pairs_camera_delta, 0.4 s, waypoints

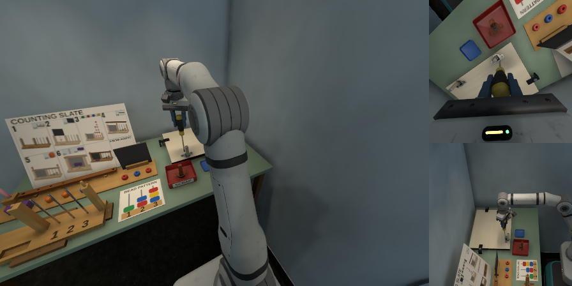R -157 -87 652, 0 82 58, -100 -4 5, 31. Base. Camera 515, 0 -82 -58

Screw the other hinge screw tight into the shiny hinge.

position x=+14 y=-3 z=+5 rotation rx=+0.1 ry=-42.2 rz=-29.3 grip=-31
